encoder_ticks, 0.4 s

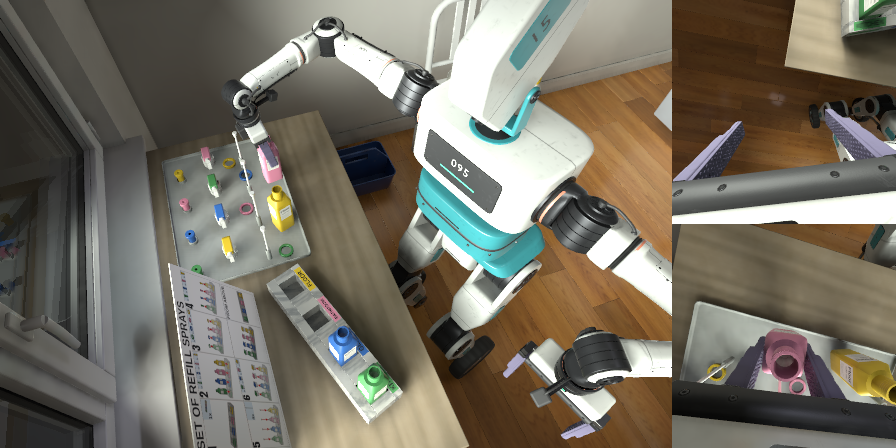R joints 115 88 -122 93 -86 94 16, 330 -536 141, -19 3 -98, 19 98 0, 54. L joints 110 94 -91 126 -80 106 -147, 300 410 253, 0 0 -100, 0 -100 0, 128. Torso joints 344. Base. Camera 717 356 1168, -32 -46 -83, -80 60 -2
3362,3046,657,3106,1064,3118,2231,54,3297,3117,1010,3481,1138,3251,380,128,344,0,0,2048

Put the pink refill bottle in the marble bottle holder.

3431,3025,776,3092,1091,3309,2251,44,3297,3117,1009,3480,1138,3250,380,128,344,0,0,2048
